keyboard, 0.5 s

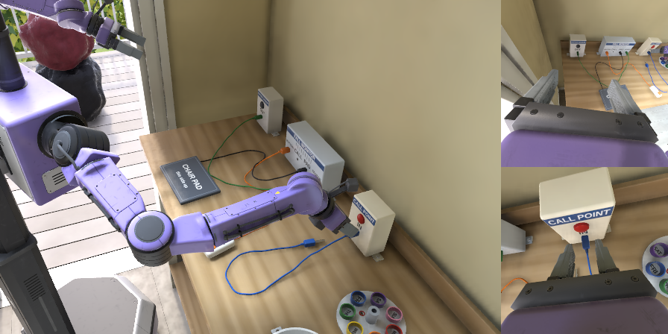R 261 761 739, 62 74 27, 39 0 -92, 40. L -332 511 1241, 86 50 10, 11 0 -99, 94. Camera 852, 1 62 79, 100 -2 0

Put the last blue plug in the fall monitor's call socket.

R> a80 w4 e5
